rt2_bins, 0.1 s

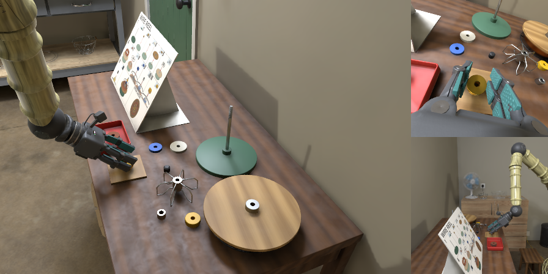R 762 -149 51, 67 -38 -64, -49 -87 0, 41. Camera 360 -819 697, 59 54 -60, 70 -72 4

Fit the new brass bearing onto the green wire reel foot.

0 132 125 143 128 128 126 182
